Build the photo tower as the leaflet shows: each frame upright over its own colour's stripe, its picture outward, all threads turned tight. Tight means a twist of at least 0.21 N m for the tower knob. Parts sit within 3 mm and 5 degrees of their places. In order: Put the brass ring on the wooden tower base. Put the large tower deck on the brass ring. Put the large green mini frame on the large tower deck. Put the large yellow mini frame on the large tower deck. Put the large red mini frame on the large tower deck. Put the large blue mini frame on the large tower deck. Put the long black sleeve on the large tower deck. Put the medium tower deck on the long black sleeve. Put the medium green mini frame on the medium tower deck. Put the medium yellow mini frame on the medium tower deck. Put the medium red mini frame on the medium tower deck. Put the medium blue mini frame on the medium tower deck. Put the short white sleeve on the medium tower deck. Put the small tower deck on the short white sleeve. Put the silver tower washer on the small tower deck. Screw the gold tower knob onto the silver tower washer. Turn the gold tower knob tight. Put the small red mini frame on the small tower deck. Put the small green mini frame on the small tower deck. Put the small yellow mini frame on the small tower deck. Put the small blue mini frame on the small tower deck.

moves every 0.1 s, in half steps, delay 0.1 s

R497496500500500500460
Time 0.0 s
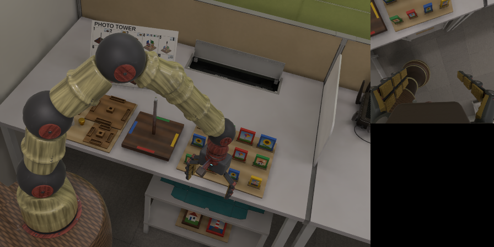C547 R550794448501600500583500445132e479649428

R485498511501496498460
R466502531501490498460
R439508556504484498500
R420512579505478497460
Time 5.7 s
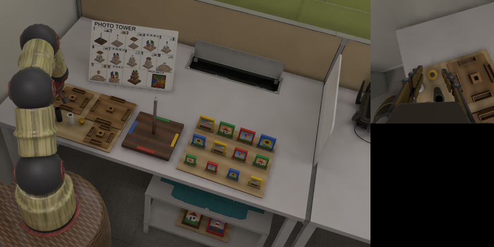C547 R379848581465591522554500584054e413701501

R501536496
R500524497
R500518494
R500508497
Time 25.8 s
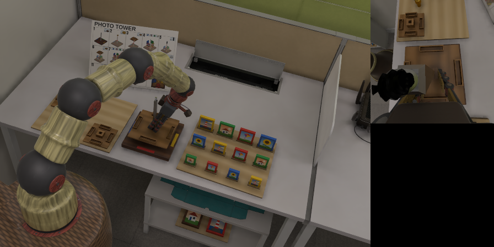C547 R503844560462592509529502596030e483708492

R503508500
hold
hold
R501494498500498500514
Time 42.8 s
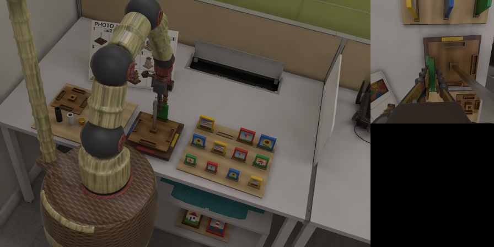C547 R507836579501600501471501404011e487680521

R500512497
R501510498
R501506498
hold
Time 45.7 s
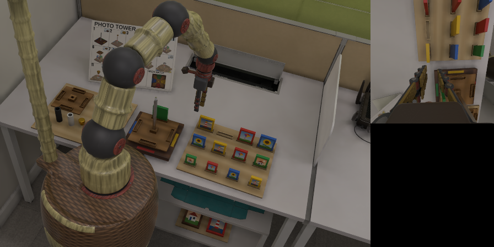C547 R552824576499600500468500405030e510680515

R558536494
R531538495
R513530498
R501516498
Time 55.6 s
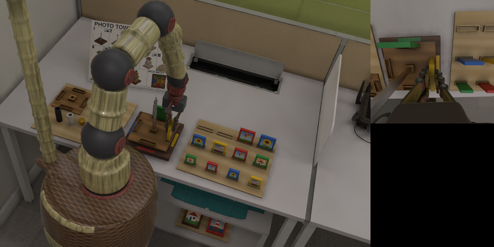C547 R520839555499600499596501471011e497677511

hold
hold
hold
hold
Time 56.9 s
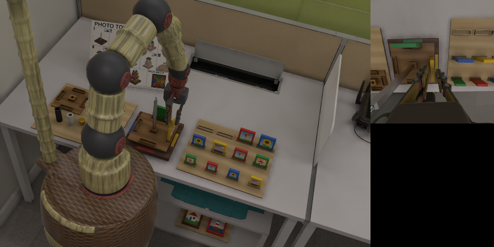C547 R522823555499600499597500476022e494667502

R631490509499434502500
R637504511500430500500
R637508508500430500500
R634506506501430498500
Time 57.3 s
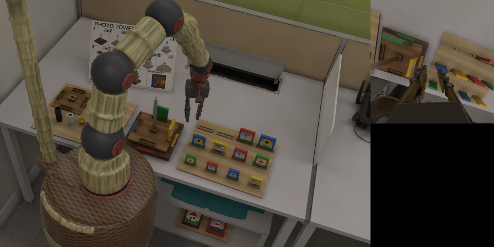C547 R548821557499600499598501520030e508673504

R634506506501430498500
R634508506503432497500
R635510507503432497500
R633508507503432500500
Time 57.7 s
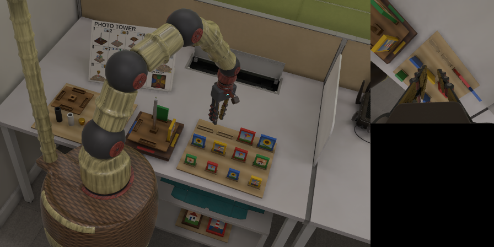C547 R575823559499600499577501563030e522682505

R624508508501434498500
R613510506501442498500
R586520504503454497500
R561530502503468497500
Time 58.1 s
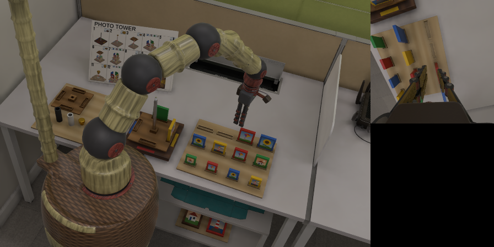C547 R599825560499600499544501590030e535694507

R533536501501482498500
R514532502501492498500
R500520500
hold
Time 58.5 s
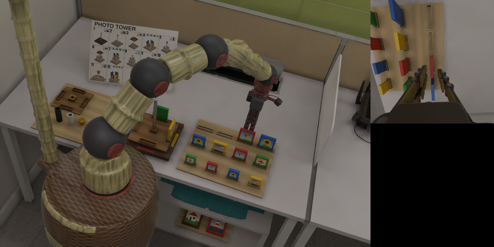C547 R606832560499600500532500595030e539701508

R496496499500500497500
hold
hold
hold
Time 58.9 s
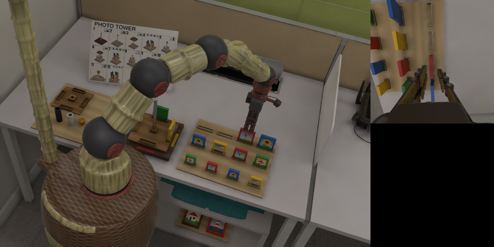C547 R606833560500600500532500595030e539701508

hold
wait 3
R496496499
R494496500
hold
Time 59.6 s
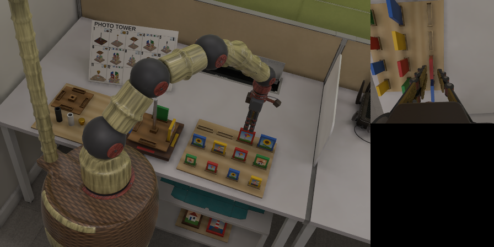C547 R606833560500600500532500595030e538700508

hold
hold
R495520496
R494544495
R494560495
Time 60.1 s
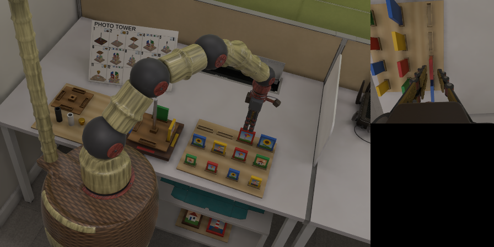C547 R605835560500600500532500595030e539703509

R498554499
R496542499
R496528499
hold
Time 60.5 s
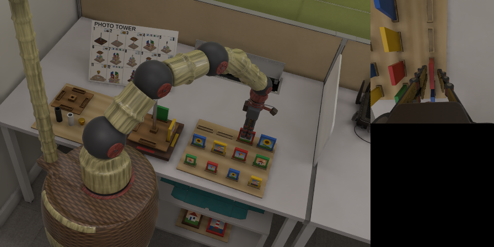C547 R605846560500600500532500595030e541710510

R497500497
R498496499
R498498499500500500470
hold
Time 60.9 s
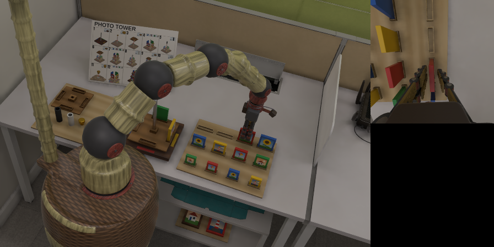C547 R605847560500600500532500595030e541710510

hold
hold
hold
hold
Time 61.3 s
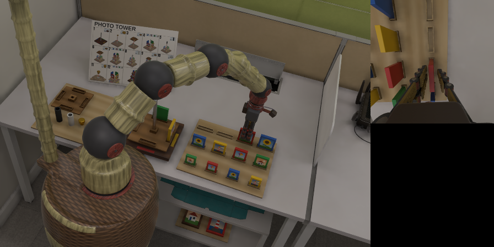C547 R605848560500600500532500595024e541710510

hold
hold
hold
hold
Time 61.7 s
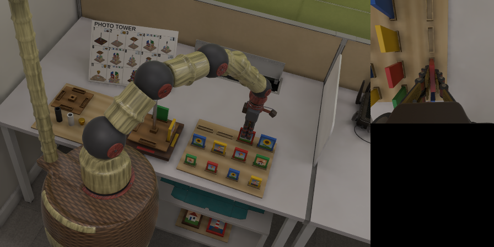C547 R605848560500600500532500595011e541710510

hold
hold
R496474499
R494448498
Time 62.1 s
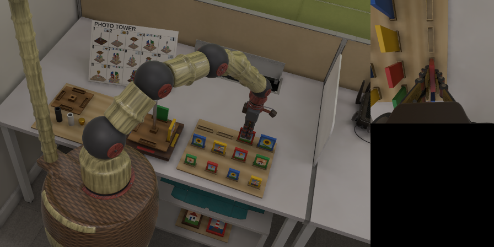C547 R605847560500600500532500595011e541709510

R484418491
R465406483
R432410469500498500500
R404422456499498502500
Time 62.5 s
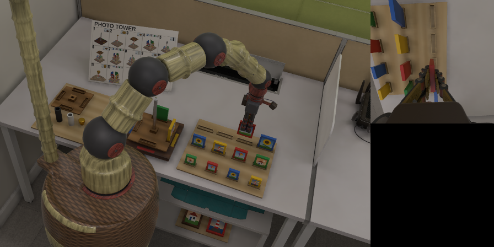C547 R599830557501600501532499595011e534693506

R388436450
R384442452
R378460452
R374476451497498503500
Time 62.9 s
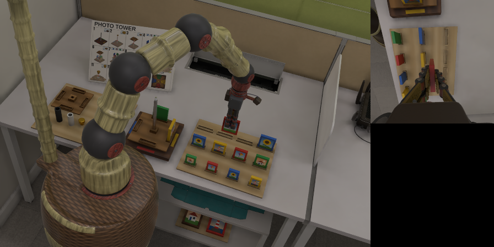C547 R576819547501600501532499595011e519675498

R370492453
R369498457
R368504462
R368506467500498503500
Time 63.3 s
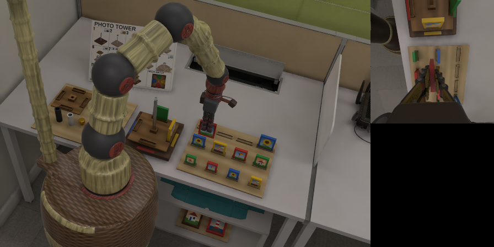C547 R550819539501600500531500595011e505665493

R366508473
R364508482
R365506493
R367508503499498504500
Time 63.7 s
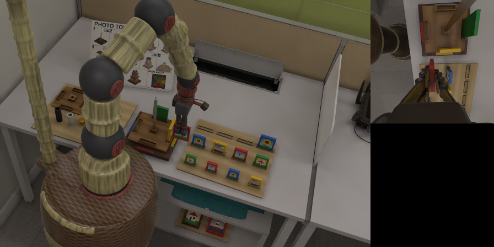C547 R522821535501600500530500595011e492661492

R378506515
R391510521500498503500
R416518526
R438528524
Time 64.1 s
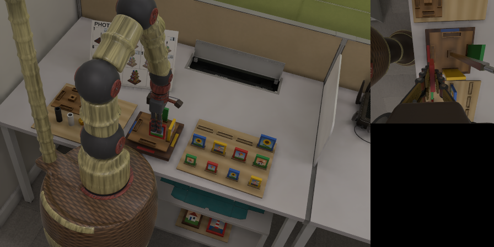C547 R500823540501600499529500596011e482661495

R465532517
R484530507
R496520499
R500506497
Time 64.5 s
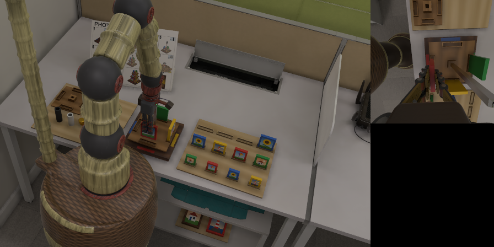C547 R495830542499600499529501596011e481665501

hold
hold
hold
hold
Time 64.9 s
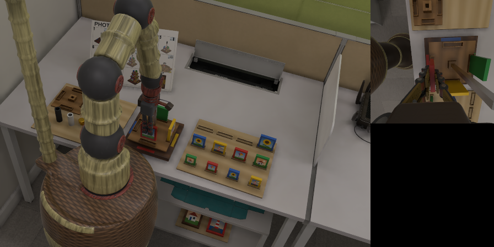C547 R495830542499600500529500596011e481665501

hold
R504498498
hold
hold
hold
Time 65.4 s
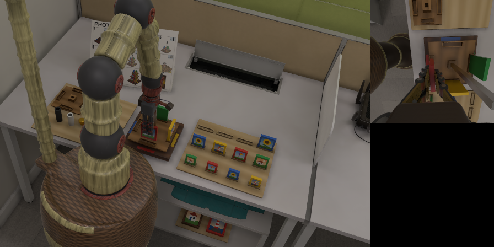C547 R496830542499600500529500596011e482666501

hold
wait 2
R500510500500500503500
R500522500500502506500
R498524499502502507500
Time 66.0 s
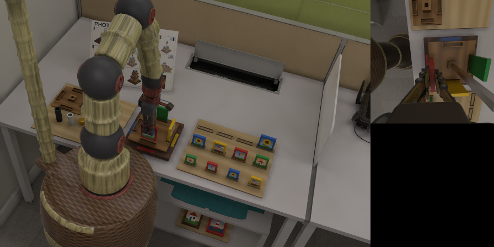C547 R496833543497600499529501596011e483668503

R498518499502502504500
R498514496
R498514496
R500512497
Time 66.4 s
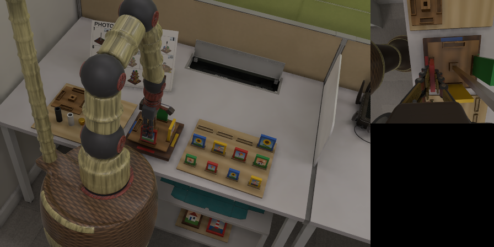C547 R495837543496600500530501595011e484671505

R500510497
hold
hold
hold
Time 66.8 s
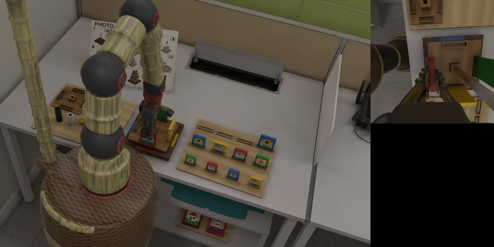C547 R495838543496600500530501595011e485672506

hold
R501498498500500500511
hold
hold
hold
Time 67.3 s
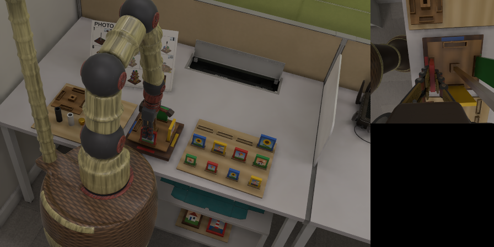C547 R495838543496600500530501595012e485672506

R500496497
hold
hold
hold
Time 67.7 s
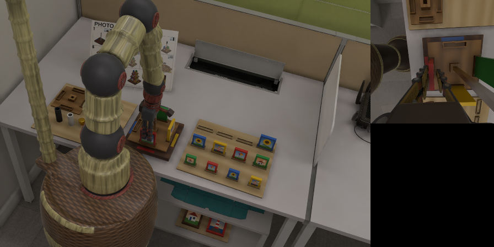C547 R495838543496600500530501595022e485672506

hold
hold
hold
R500474497
R503448497500500500508
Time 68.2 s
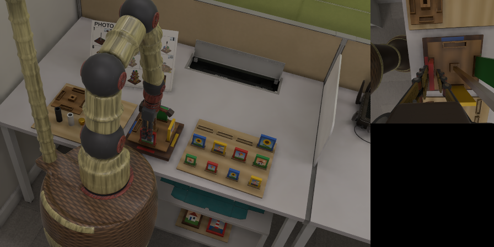C547 R495838543496600500530501595022e484671505

R508414499e485448446
R521402497e488446437
R563422503
R607458507
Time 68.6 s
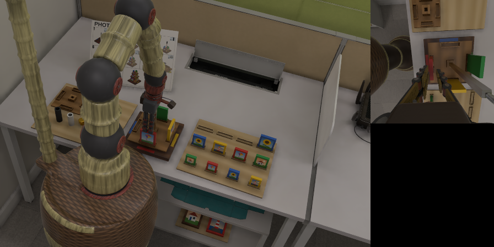C547 R498822542496600501530501595025e483661494

R637492511
R643502513498500499500
R642506512
R638506507501502496500
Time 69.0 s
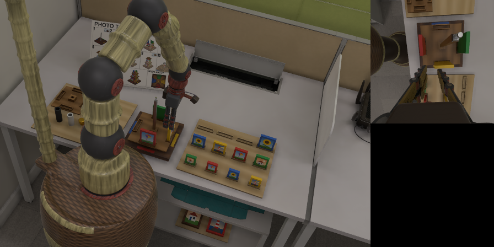C547 R525820545495600500530502595030e497665496

R638504507
R640506508
R643506511
R641508509
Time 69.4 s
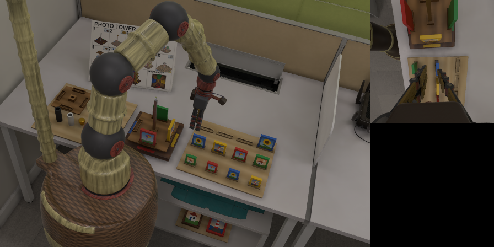C547 R552821547496600500531501595030e511672498

R641506509500500494500
R640506508
R640506508
R641508509
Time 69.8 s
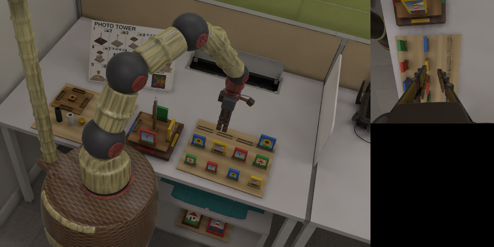C547 R581823549497600500531501595030e526682500

R640508511501502496500
R637508511
R628506509
R617508507
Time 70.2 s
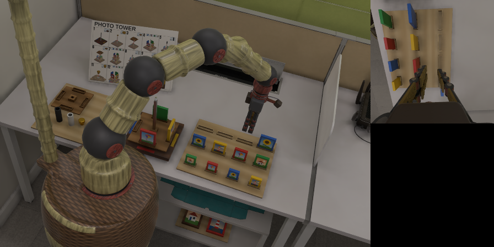C547 R609825551498600500531501595030e541696502

R594518506501500496500
R567530504
R537536503
R514534502
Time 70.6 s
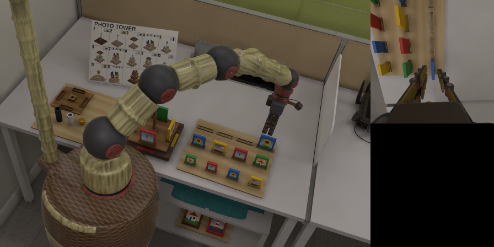C547 R627829552498600500531501595030e549710503

R500520500
hold
hold
hold
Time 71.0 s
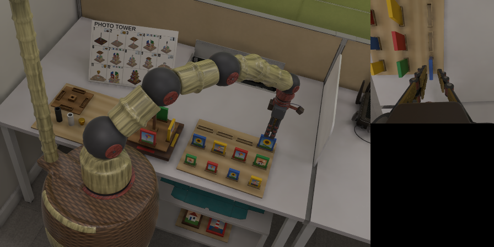C547 R628833553499600500531500595030e550712503

hold
hold
R494496500
hold
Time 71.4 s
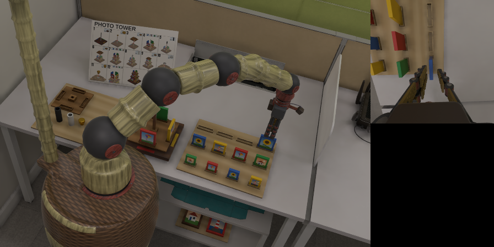C547 R628833553499600500531500595030e550712503

hold
hold
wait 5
R496494499
hold
